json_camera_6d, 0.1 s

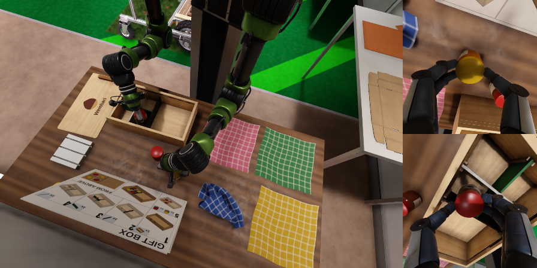R -275 -89 806, -7 41 91, -41 -84 35, 43, tips 0 -33 145, 12 28 146, -12 28 146. L -109 153 749, -7 41 91, -99 -15 -1, 43, tips 0 32 145, 12 -29 146, -12 -29 146. Base. Camera 813, 7 -41 -91
{"right": {"position": [-0.275, -0.089, 0.806], "rotation": [-0.907, 0.351, -0.232, -0.414, -0.840, 0.351], "gripper": 0.043, "thumb": [0.000, -0.033, 0.145], "index": [0.012, 0.028, 0.146], "middle": [-0.012, 0.028, 0.146]}, "left": {"position": [-0.109, 0.153, 0.749], "rotation": [-0.136, 0.898, -0.418, -0.988, -0.152, -0.007], "gripper": 0.043, "thumb": [0.000, 0.032, 0.145], "index": [0.012, -0.029, 0.146], "middle": [-0.012, -0.029, 0.146]}, "base": [0.000, 0.000, 0.000]}

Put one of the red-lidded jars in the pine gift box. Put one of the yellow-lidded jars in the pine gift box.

{"right": {"position": [-0.276, -0.086, 0.810], "rotation": [-0.907, 0.351, -0.232, -0.415, -0.840, 0.351], "gripper": 0.029, "thumb": [0.000, -0.018, 0.142], "index": [0.012, 0.016, 0.143], "middle": [-0.012, 0.016, 0.143]}, "left": {"position": [-0.109, 0.152, 0.749], "rotation": [-0.136, 0.898, -0.418, -0.988, -0.152, -0.007], "gripper": 0.028, "thumb": [0.000, 0.017, 0.141], "index": [0.012, -0.017, 0.143], "middle": [-0.012, -0.017, 0.143]}, "base": [0.000, 0.000, 0.000]}
